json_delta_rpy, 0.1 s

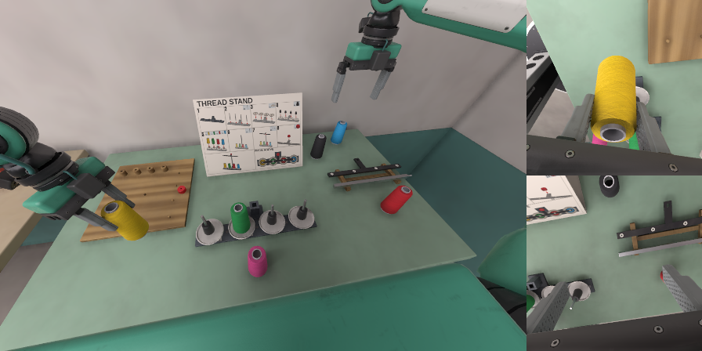R 585 -350 1102, 0 0 -100, 0 -100 0, 110. L 375 268 976, -9 -27 -96, 95 -32 0, 46. Base. Camera 132 -12 1318, 66 -11 -74, -16 -99 0

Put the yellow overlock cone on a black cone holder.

{"right": {"position": {"x": 0.1, "y": -0.3, "z": -0.1}}, "left": {"position": {"x": 2.8, "y": -22.1, "z": 5.3}, "rotation": {"roll": 0.0, "pitch": 0.1, "yaw": -3.6}, "grip": 0.33}}
